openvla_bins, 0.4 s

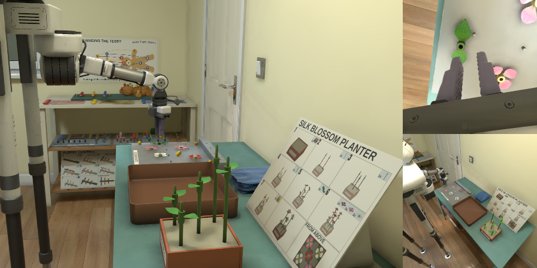R -185 -8 1726, -3 97 24, 64 20 -74, 20. Base. Camera 466, 2 -97 -23

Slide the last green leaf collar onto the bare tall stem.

126 129 136 128 128 128 47 128 128 128
